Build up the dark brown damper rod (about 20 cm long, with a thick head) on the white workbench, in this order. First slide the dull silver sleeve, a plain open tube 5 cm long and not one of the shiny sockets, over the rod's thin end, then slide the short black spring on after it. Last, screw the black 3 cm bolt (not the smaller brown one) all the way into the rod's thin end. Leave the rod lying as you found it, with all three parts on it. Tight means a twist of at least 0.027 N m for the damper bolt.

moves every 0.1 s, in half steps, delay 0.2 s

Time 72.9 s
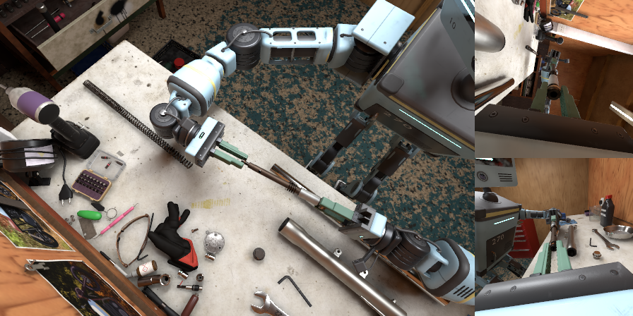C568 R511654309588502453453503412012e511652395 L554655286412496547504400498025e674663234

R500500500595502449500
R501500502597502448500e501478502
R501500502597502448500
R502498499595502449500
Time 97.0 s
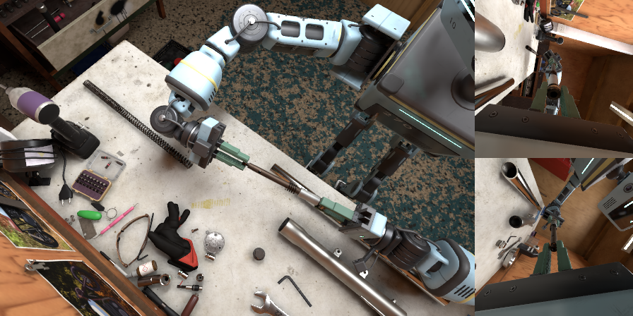C568 R512654309588503453530419550013e512633392 L554655286412496547504400498025e674663234

R502498499523500486500
hold
hold
R500500500500500500512
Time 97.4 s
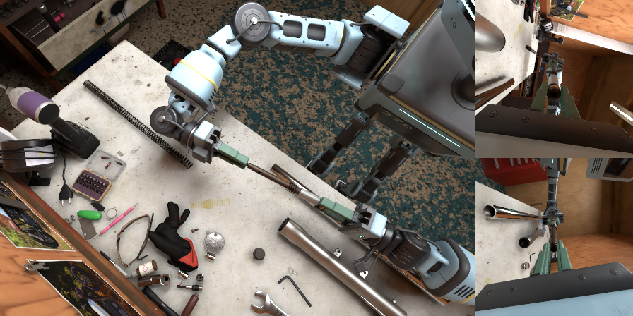C568 R512654309588503453507400507013e512630391 L554655286412495547504400498025e674663234

hold
hold
hold
R500500500496500501500
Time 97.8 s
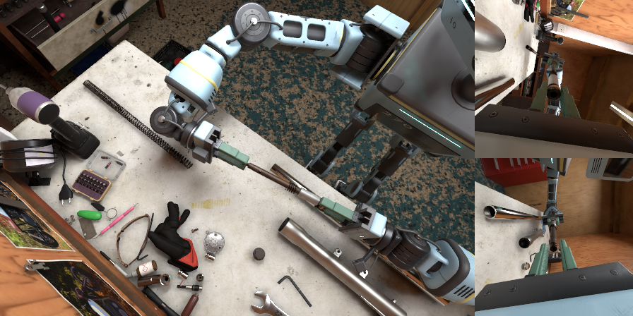C568 R512654309588503453507400507025e512630391 L554655286412496547504400498025e674663234

R502500499469498516500e499516509
R501500502436498535500
R499500503416498546500
R500500500410498548500
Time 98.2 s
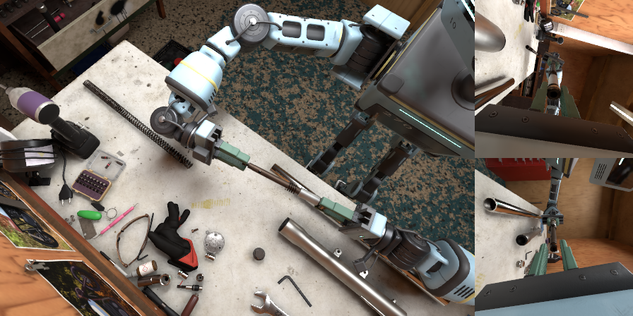C568 R512654309588503453515404523025e512632391 L554655286412496547504400498025e674663234

R500500500408498548500
R500500500409498550500e498514507
R500500500409498550500
R500498500409498550500
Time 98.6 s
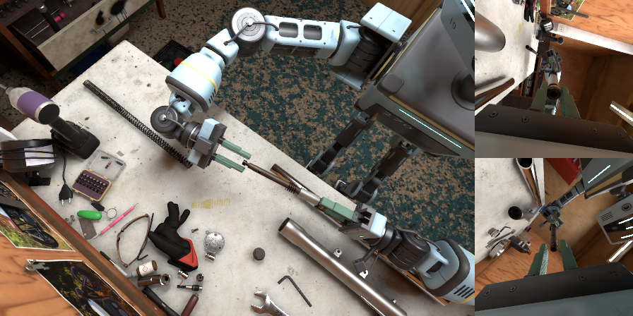C568 R512654309588502453542451576025e511637393 L554655286412496547504400498025e674663234

R500500500408498548500e499514504
R500500500408498548500
R500500500409498550500
R500500500409498550500
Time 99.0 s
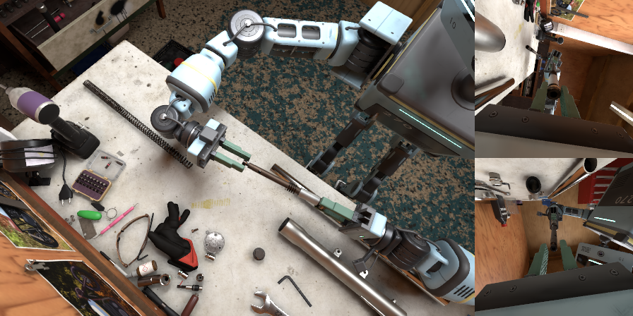C568 R512654309588502453545528585025e511640394 L554655286412496547504400498025e674663234

R500500500409498550500e498512501
R500500500409498550500
R500498500409498550500
R500500500408498548500
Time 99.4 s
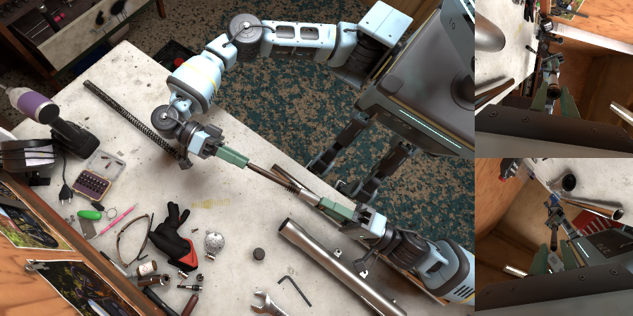C568 R512654309588503453520588543025e511644395 L554655286412496547504400498025e674663234

R500500500408496548500e502512499
R501500502409498550500
R502500499407498551500
R500502500411498550500
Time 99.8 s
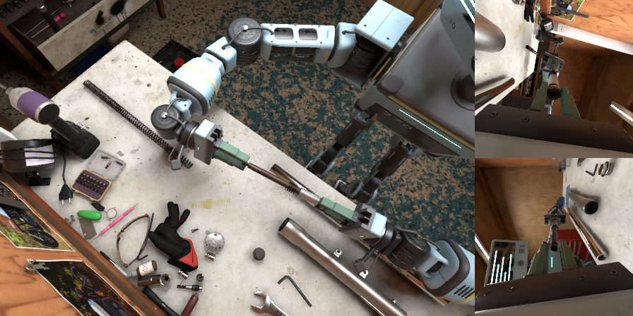C568 R512653309588502453484596475025e511647395 L554655286412496547504400498025e674663234

R500500500438498535500e500506500
R500500500473498515500
hold
R500500500499500498475
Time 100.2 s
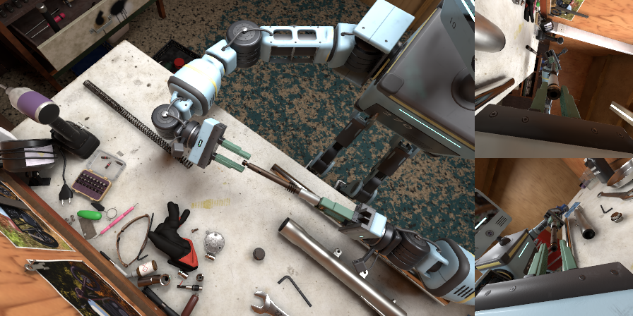C568 R512654309588503453461561431025e511650396 L553655286412496547504400498025e674663234

hold
hold
hold
R502498499502500499500
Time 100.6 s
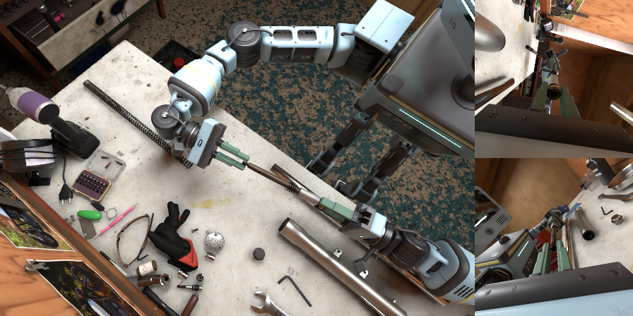C568 R512654309588502453461560430013e511650395 L554655286412496547504400498025e674663234

R500500500529500484500
R500500500564502465500
R500498500586502453500
R503498501592502452500e501480502
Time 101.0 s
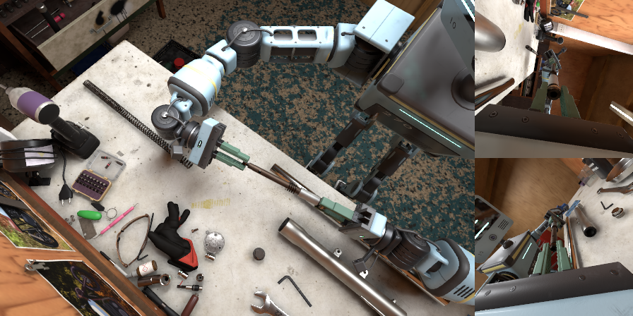C568 R512654309588502453467574441013e511650395 L554655286412496547504400498025e674664234

R502500499591502450500
R500500500591502450500
R500500500591502450500e499484496
R500498500591502450500
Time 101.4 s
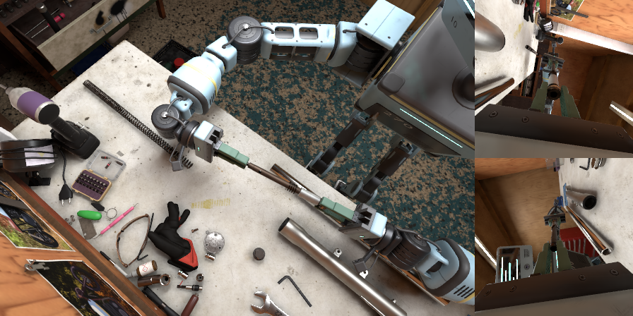C568 R512654309588503453500600505013e511646396 L554655286412495547504400498025e674664234

R502498499591502450500
R502500499591502450500e502482499
R502500499591502450500
R500500500591502450500
